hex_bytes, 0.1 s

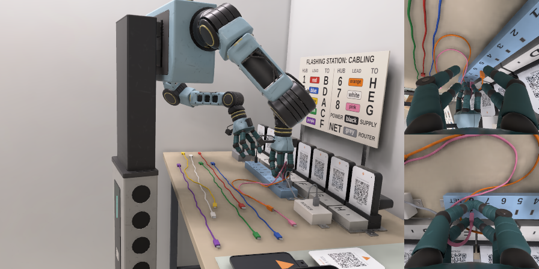R 285 338 1151, 0 100 -2, -20 2 98, 0, tips 19 -2 129, 19 7 131, -19 9 130, -19 -9 131. L 198 295 1272, 32 87 -38, 75 0 66, 39, tips 18 28 131, 19 -27 131, -19 -27 131, -19 27 131. Base. Camera 407, 1 18 98, 100 -3 0

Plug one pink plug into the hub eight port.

8057FD822800800800FFF800800800800800800800800800800800800800800800800800800A71800800800800800800800800800800800800800800800
